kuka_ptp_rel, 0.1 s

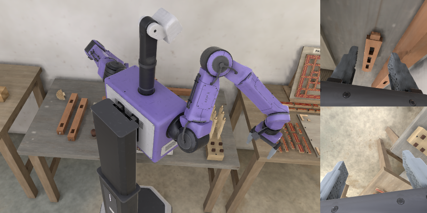R joints 160 -14 -40 126 47 -60 -40, 353 -414 390, 0 0 -100, 0 100 0, 94. L joints 73 79 58 79 139 34 82, 436 496 60, 35 -35 -87, 70 71 0, 53. Torso joints 832. Base. Camera -478 -581 1276, 52 49 -69, 73 -68 7

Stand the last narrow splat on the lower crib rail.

L: PTP_REL {A1 -0.58, A2 -0.60, A3 0.14, A4 -0.47, A5 0.86, A6 -0.33, A7 -0.45}
